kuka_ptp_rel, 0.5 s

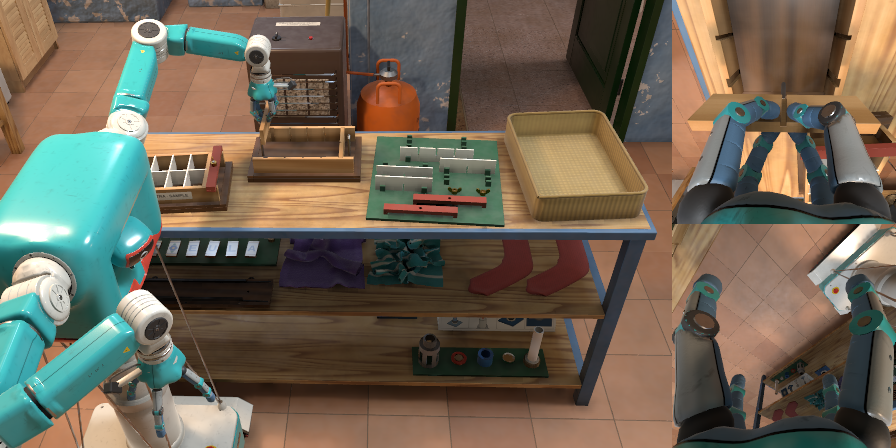R joints 22 97 1 130 108 -100 -43, 297 -402 212, 0 0 -100, 0 100 0, 126, tips 0 -73 123, 72 0 123, 0 72 123, -72 0 123. L joints 65 112 -73 97 -72 80 -46, 334 610 167, -1 1 -100, 71 -71 -2, 13, tips 0 13 122, 14 0 122, 0 -13 123, -14 0 122. Torso joints 418. Base. Camera 669 -1111 1240, -6 75 -65, 100 5 -4

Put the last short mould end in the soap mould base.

R: PTP_REL {A1 -0.43, A2 0.08, A3 0.42, A4 0.05, A5 0.04, A6 0.06, A7 -0.05}
L: PTP_REL {A1 -3.50, A2 -1.74, A3 -2.29, A4 0.41, A5 -1.19, A6 -5.83, A7 0.67}
L: GRIP(0.4)
L: SET_thumb({thumb_x 0.0, thumb_y 0.5, thumb_z 1.2})
L: SET_index({index_x -0.9, index_y 0.0, index_z -1.3})
SET_base({forward 0.4, left 0.0, turn_left 0.00})
